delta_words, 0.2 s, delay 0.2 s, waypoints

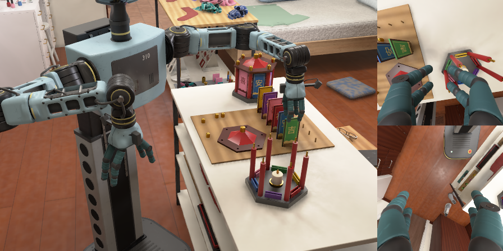R -166 665 903, 0 100 0, 68 0 74, 112, tips 19 -66 131, 19 66 131, -19 66 131, -19 -66 131. L 356 743 1303, 6 100 0, 2 -1 -100, 27, tips 19 22 131, 19 -21 131, -19 -22 131, -19 21 131. Base. Camera 979, -1 51 86, 100 1 0

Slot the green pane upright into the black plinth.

R right 0 tipaway 0 L right 37 down 42 away 115 ccw 10 tipleft 3t500500500i500500500m500501500r500499500 B500500499
